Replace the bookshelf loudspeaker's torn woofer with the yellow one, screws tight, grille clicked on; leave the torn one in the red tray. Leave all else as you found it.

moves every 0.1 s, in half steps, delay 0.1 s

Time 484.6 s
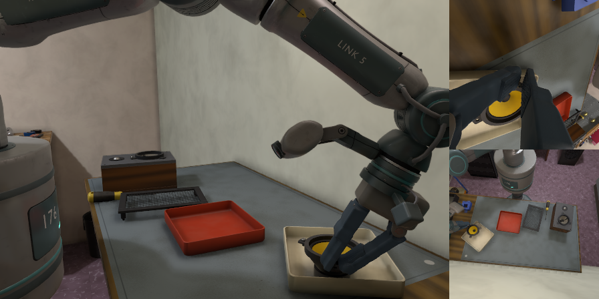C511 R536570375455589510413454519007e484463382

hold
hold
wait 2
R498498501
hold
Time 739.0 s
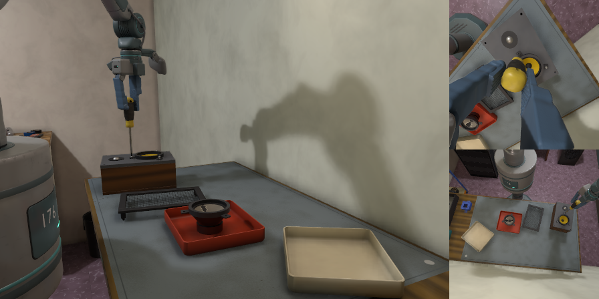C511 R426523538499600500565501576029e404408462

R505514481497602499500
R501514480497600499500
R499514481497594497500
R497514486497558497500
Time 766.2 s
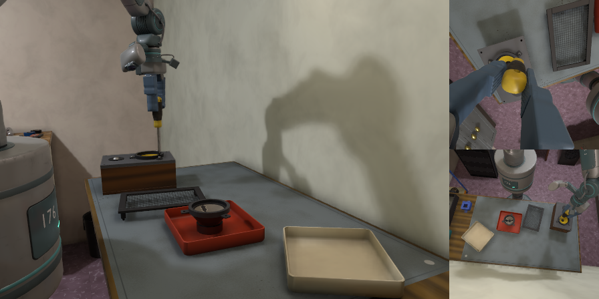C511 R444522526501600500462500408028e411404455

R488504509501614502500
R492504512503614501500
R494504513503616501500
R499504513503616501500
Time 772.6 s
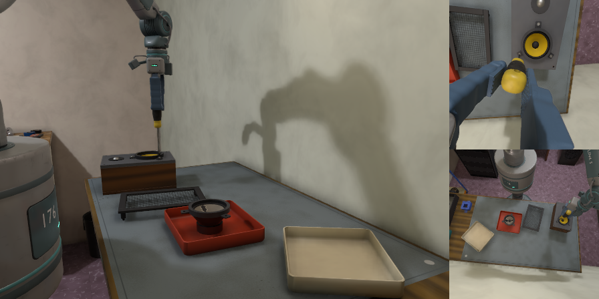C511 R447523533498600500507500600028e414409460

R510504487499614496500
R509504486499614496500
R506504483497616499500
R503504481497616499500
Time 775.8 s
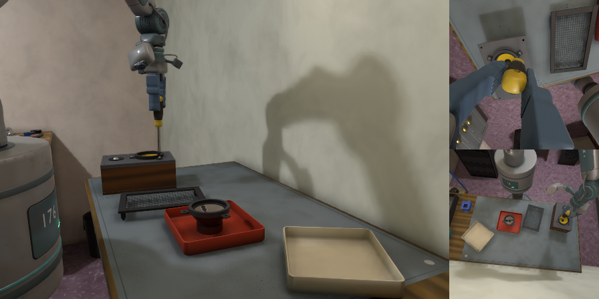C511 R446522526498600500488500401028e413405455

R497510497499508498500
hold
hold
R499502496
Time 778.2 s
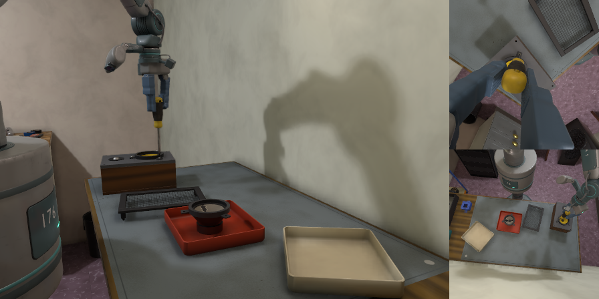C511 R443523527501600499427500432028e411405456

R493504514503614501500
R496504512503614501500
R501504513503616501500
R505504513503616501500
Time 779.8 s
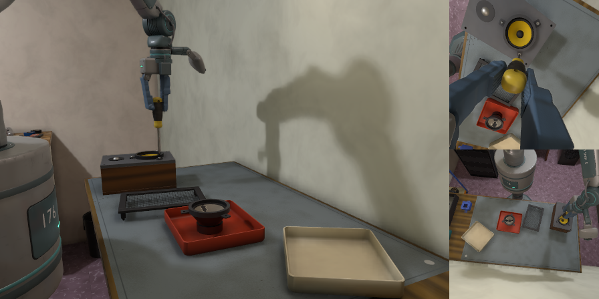C511 R450523530499600501591501541028e415408458

R498504484496606500500
R496496491497566499500
R497488499497516499500
R496486506500456500500
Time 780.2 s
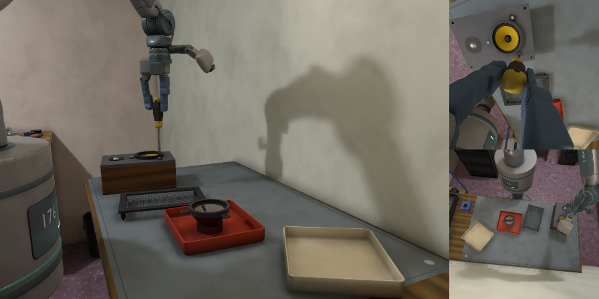C511 R450523528499600501598501482028e415407456

R497492510500408500500
R496498510502388499500
R492498512503386501500
R489496511503386501500
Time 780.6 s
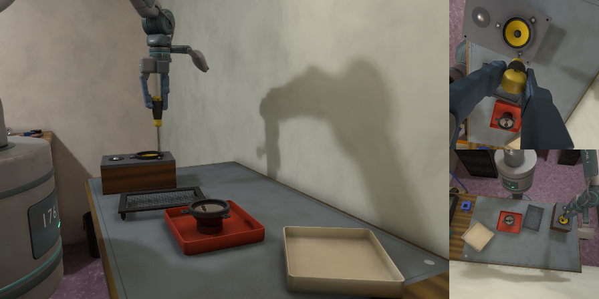C511 R450522531500600500588501547028e415408458

R488496507503386501500
R486498503503386501500
R484498502503386501500
R482498498503386501500
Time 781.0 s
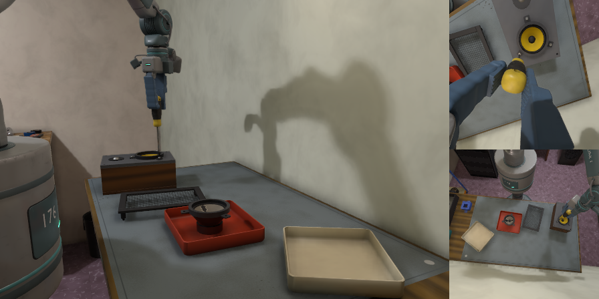C511 R448522533500600500531500595028e414408459

R483496494503386501500
R486496491500384500500
R487496490500384500500
R489498487500386500500
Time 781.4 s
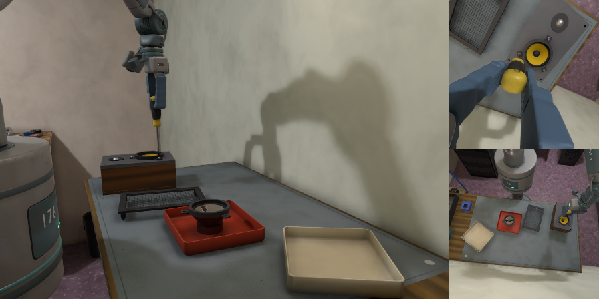C511 R444522532500600500437500578028e412407458

R491498484500386500500
R493496483500384500500
R497496482500384500500
R502496482500386500500
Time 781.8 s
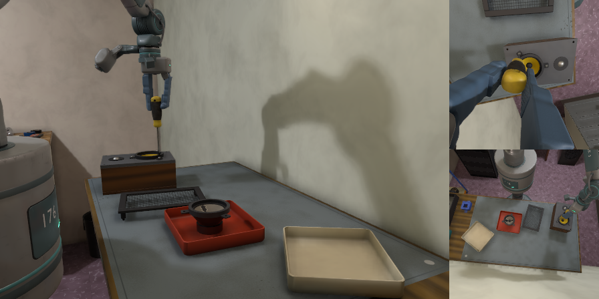C511 R443522529499600500400499501028e411406457

R504498483500386500500
R505498485500386500500
R507498486500384500500
R511496489499384498500
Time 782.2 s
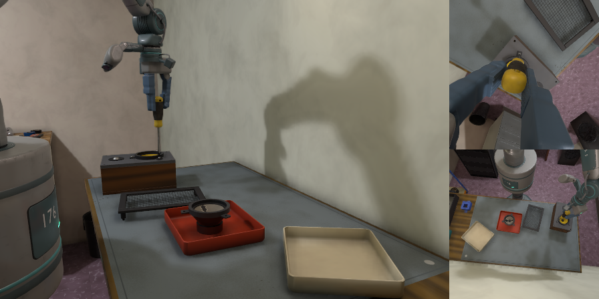C511 R444522527499600500435499424028e412405455

R512498493501394497500
R505504496502442499500
R499510496500492500500
hold
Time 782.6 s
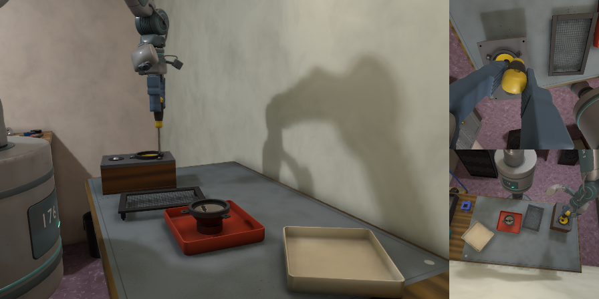C511 R446523526499600500488500401028e413405455

hold
R497506497500502500500
hold
hold
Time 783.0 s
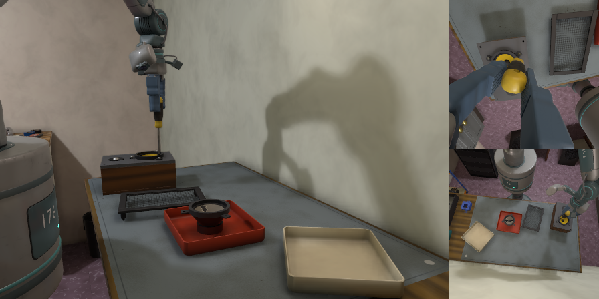C511 R446523526500600500486500401028e413405455

R494504500500548500500
R488504503500596500500
R486504503500612500500
R488504507500612500500
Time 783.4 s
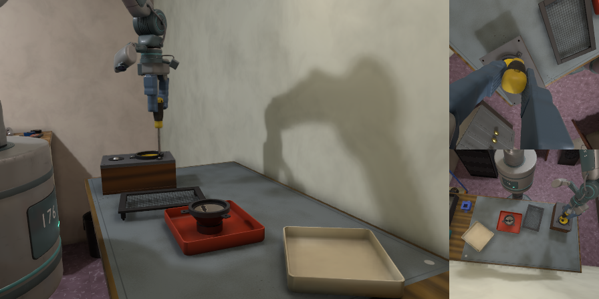C511 R444523526500600500444500417028e412405455

R490504508500612500500
R491504510500614500500
R496504510500614500500
R498504512502612499500
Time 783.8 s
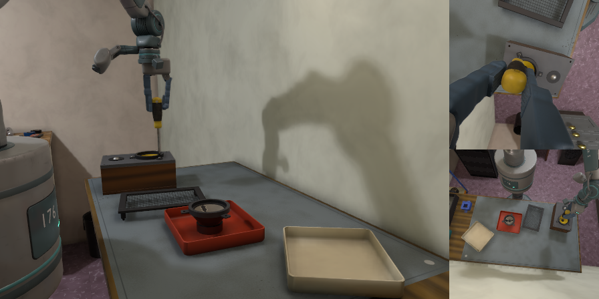C511 R443523529500600499403500477028e411406457

R502504510502612499500
R504504509502614499500
R507504508502614499500
R509504505502614499500
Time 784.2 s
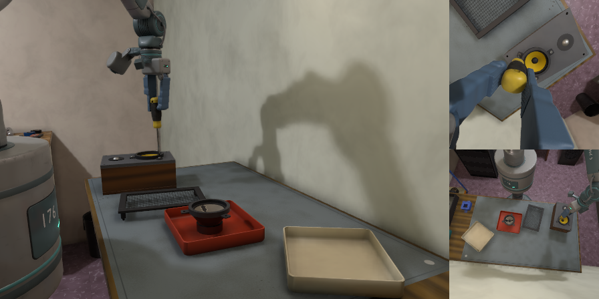C511 R444523532500600499425500566028e412407459

R510504503502614499500
R511504500499614498500
R512504497499612498500
R513504495499612498500
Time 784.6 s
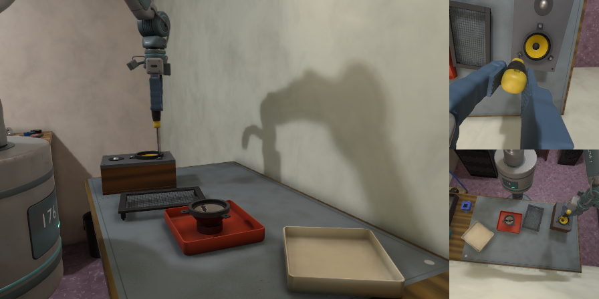C511 R446523533499600499500501600028e413409460

R512504491499614498500
R511504489499614498500
R507504486499614498500
R505506485499610498500
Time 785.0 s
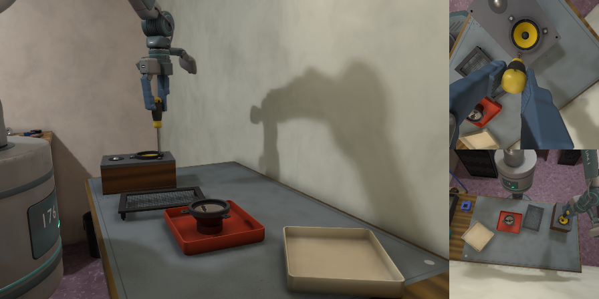C511 R449523532499600500568501573028e415409459

R501510487499594498500
R499514487499580498500
R497516488499572498500
R497516488499566498500
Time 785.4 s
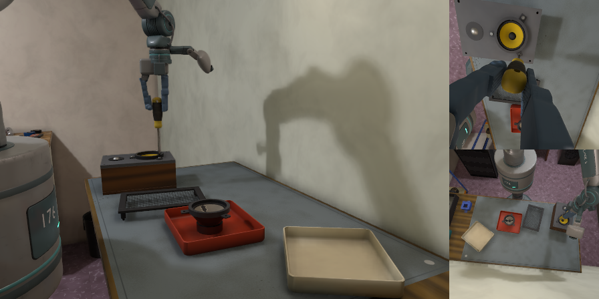C511 R450523530500600500600500504028e415408458

R497516493500542500500
R498516494
hold
hold
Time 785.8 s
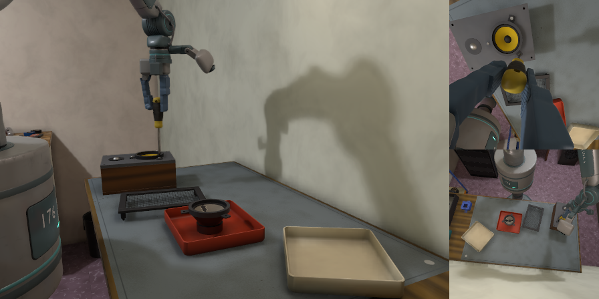C511 R450523529499600500598501480028e415408457

R497512497499502498500
R497506499
R497496497
R497488497501492497500
R497486503502452499500
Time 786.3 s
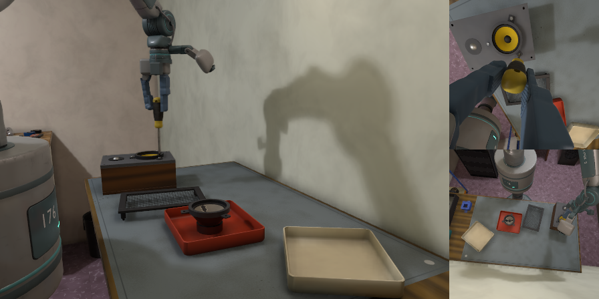C511 R450523529499600499598501479028e415408457

R495490509502408499500
R494498511501388502500
R492498512503384501500
R489496511503386501500
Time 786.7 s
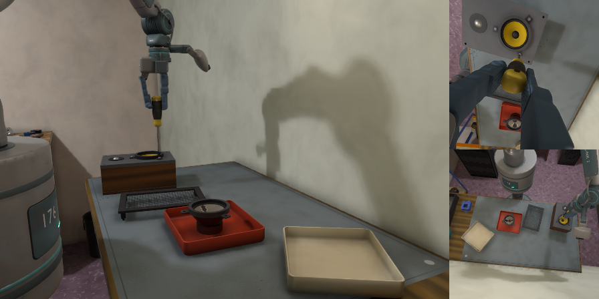C511 R450522530500600499596500527028e415408458

R485496506503386501500
R484498502503386501500
R483498500503386501500
R483498496503384501500
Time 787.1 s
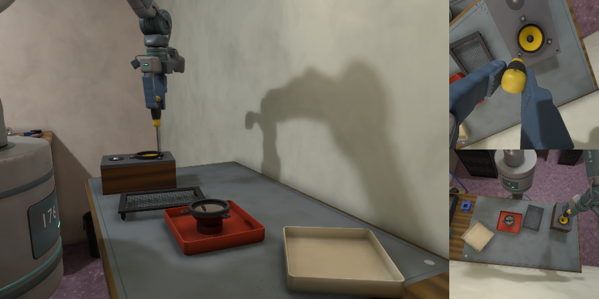C511 R447522533500600500531500595028e413408459

R484496493501384502500
R486496491500386500500
R487498488500386500500
R490498485500384500500
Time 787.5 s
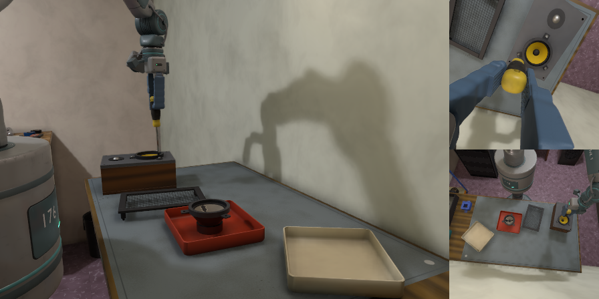C511 R444522532500600500446499584028e412407458

R491496484501384502500
R495496483501386502500
R499498481500386500500
R502498482500384500500
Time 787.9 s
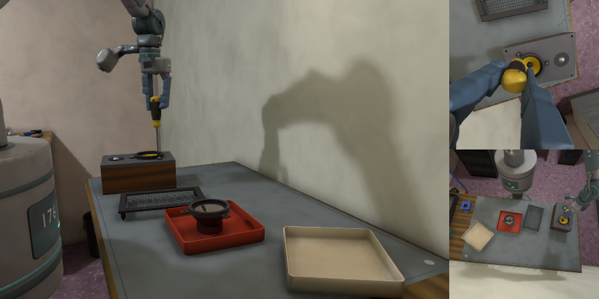C511 R442522530499600500403499523028e411405456

R504498483500384500500
R507496486502386499500
R510496487501386497500
R512498491501384497500
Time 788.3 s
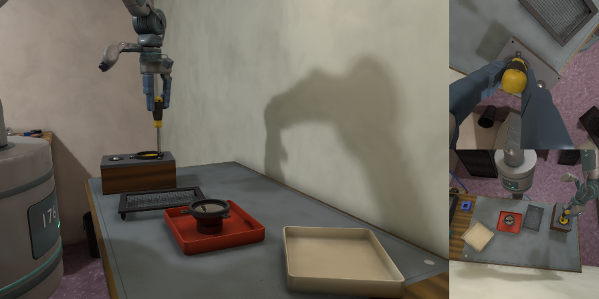C511 R444522526499600500427499431028e412404455

R512500493499394498500
R507504495499442498500
R499508498502490499500
R496506495500508500500
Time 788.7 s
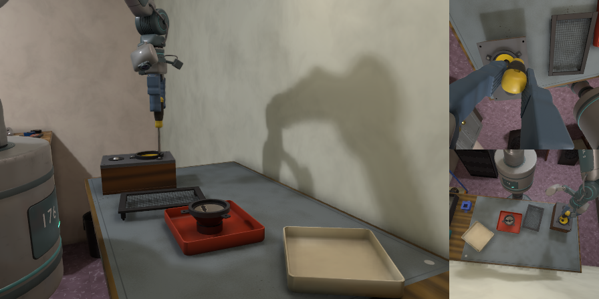C511 R446523526500600500489500401028e413405455

hold
hold
R491510499498546501500
R486514501497590499500
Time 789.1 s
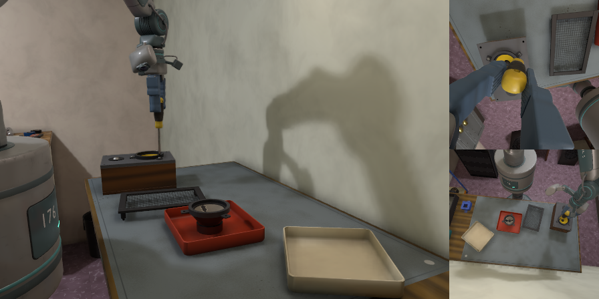C511 R446523525500600500486500401028e413405455

R484516504498606501500
R488516507501608502500
R490516508501608502500
R491516510500602500500
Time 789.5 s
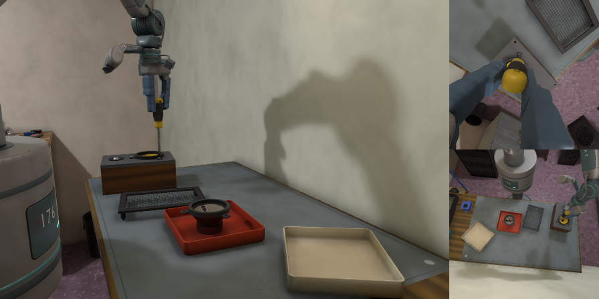C511 R444523527501600500423500436028e412405456

R495516504501564502500
R497516499503522501500
R499516496503504501500
hold
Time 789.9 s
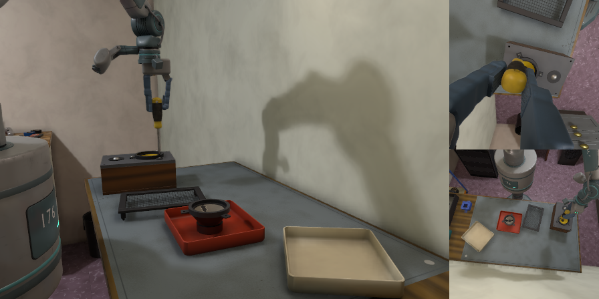C511 R443523528500600499402500479028e411406457

R497516499500508500500
R496516501502546499500
R495516504502586499500
R498516507503606501500
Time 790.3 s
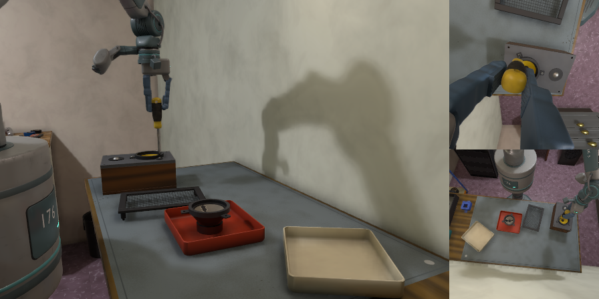C511 R443523529501600499400501494028e411406457

R501516508501608502500
R504516509501608502500
R505516507500602500500
R503516501502564499500
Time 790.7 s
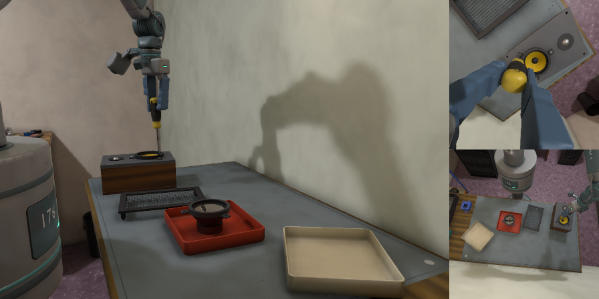C511 R443523531500600499419501559028e412408459

hold
R496516495503504501500
hold
hold
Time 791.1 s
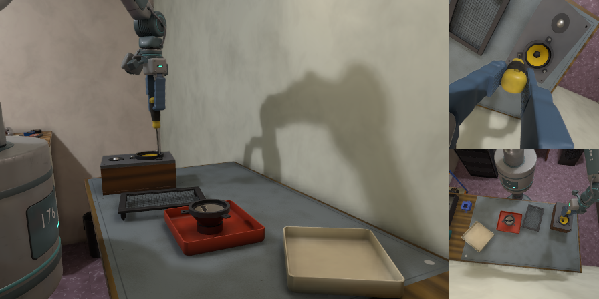C511 R444523532500600499447501585028e412408459

R502516499500546500500
R507516502500592500500
R511516500503608501500
R511516496502608499500
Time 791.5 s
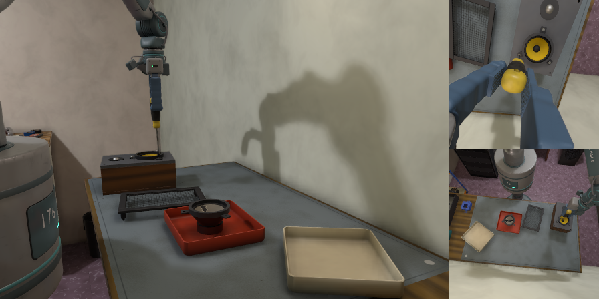C511 R445523533500600499478501597028e413409460

R510516494502610499500
R508516493502604499500
R504516494502566499500
R496498500500482500500
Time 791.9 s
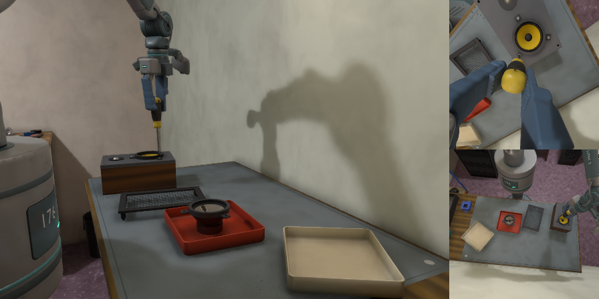C511 R448523533500600500558501582028e414409460

hold
hold
R499498496502502499500
hold
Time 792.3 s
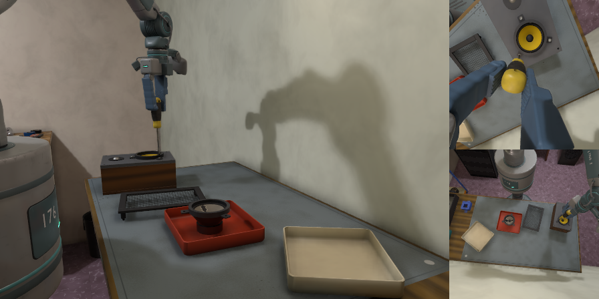C511 R448523533500600499546501589028e414409460

hold
R497506497
R496512495502504499500
R498514494502518499500
R502516495502534499500
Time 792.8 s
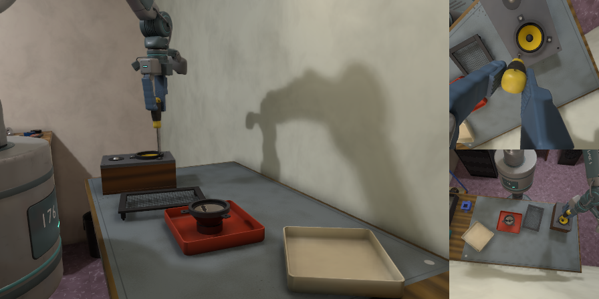C511 R448523533500600500547500588028e414409460

R502518495502542499500
R502518495502540499500
R500518496502532499500
R500518496502522499500
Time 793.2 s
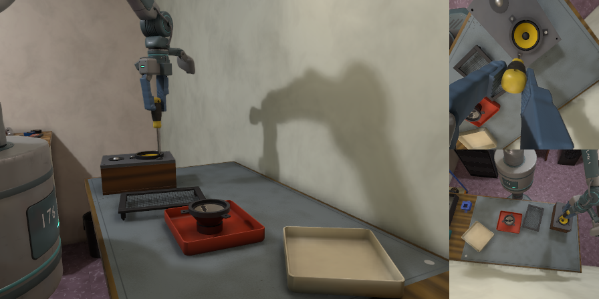C511 R449523532500600500568500573028e415409460

R498518494502518499500
R498518494502518499500
R498518494502518499500
R500518496502518499500
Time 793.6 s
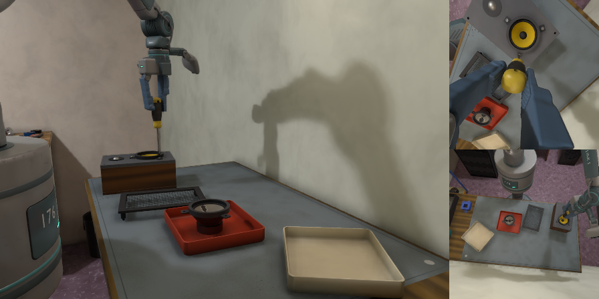C511 R449523532500600500576500565028e415409460

hold
hold
hold
R497510497501500497500
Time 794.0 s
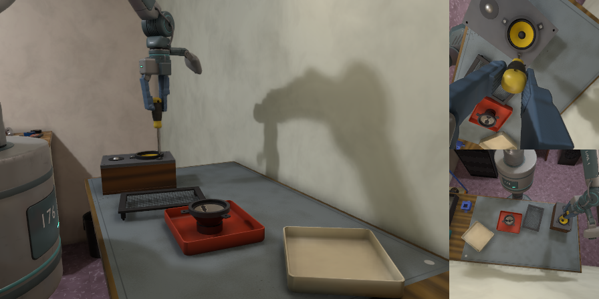C511 R449523532499600500580501560028e415409460

R495502498501494497500
R497492497
R497482497502498499500
R499480496
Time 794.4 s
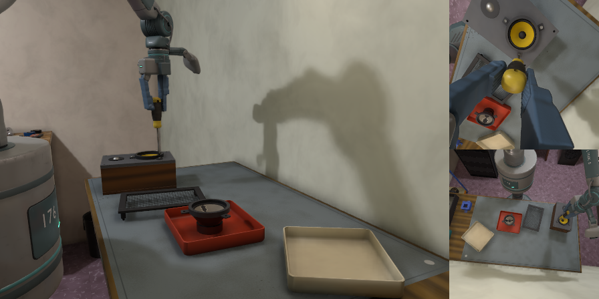C511 R449523532500600499579500562028e414409459

R498488494502498499500
R499496496
hold
R497496499
R497484499
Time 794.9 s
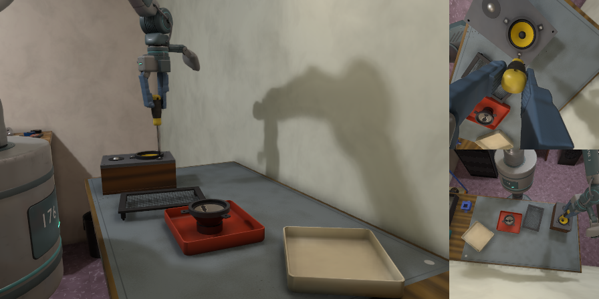C511 R449521532501600500578499563028e414408458

R497476499501492502500
R494480500501458502500
R487490505500422500500
R482494509500404500500
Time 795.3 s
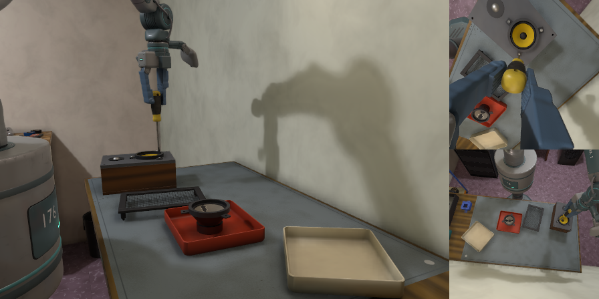C511 R449518532500600501574500568028e413407457

R480496510500402500500
R480496510502404499500
R478494511503404501500
R478494511501402502500
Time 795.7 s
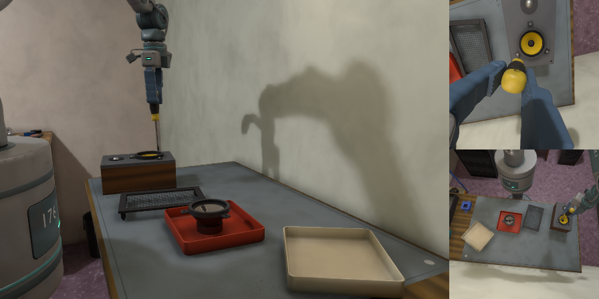C511 R445518535500600500502500600028e412407458

R478496511500402500500
R478496511500402500500
R478496511500402500500
R480496510500402500500
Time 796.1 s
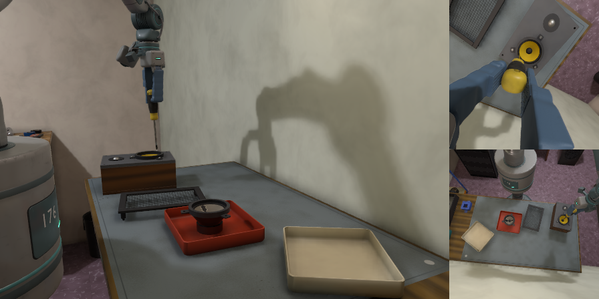C511 R440517538500600500433500575028e410408460

R483496511500402500500
R487496510500402500500
R489498511500402500500
R490500513500402500500
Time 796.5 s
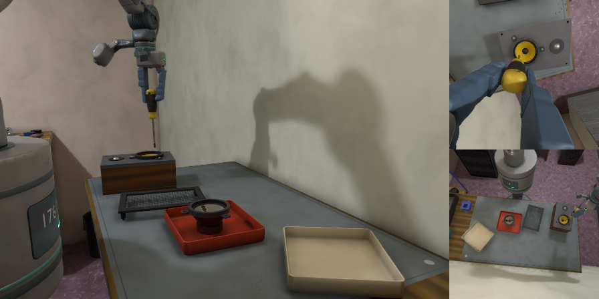C511 R437517541500600500400500509028e408409461

R492498512500402500500
R494498513502402499500
R497498514502402499500
R499498513499402498500
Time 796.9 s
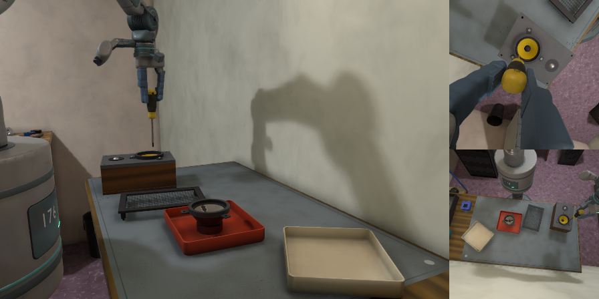C511 R436517544499600500421500438028e408410463

R501500514499402498500
R502500516502402499500
R503500514502402499500
R505498513502404499500
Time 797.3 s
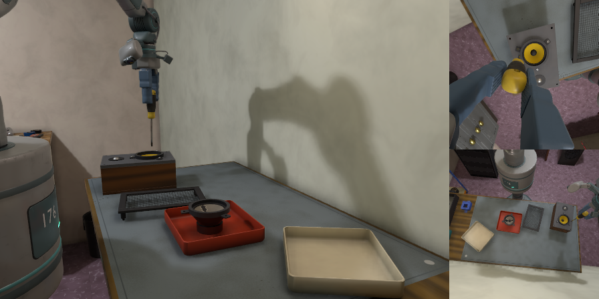C511 R436518548500600500475500403028e409413466

R504498516501404497500
R506500515501402497500
R504500509502408499500
R501498504502444499500
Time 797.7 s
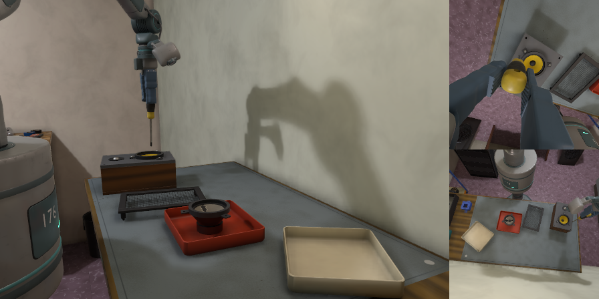C511 R437518552500600500556500417028e409416469

R500496500502482499500
hold
R499496496500498500500
hold
